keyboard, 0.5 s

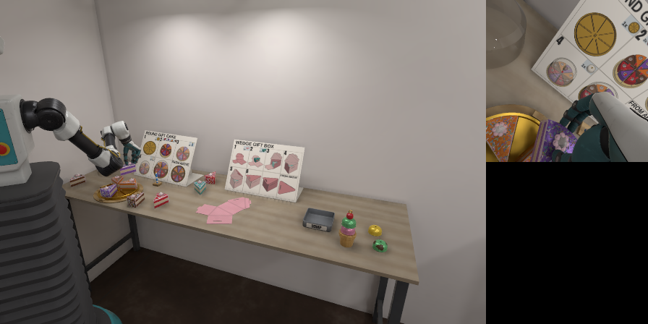R -665 634 1641, -12 96 -26, 40 28 87, 32, tips 15 23 124, 23 70 126, 6 69 126, -10 43 56, -22 41 51. Base. Camera 789, 0 36 93, 100 1 0

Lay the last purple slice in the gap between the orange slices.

> a21 f12 w5 k1 q1 x15
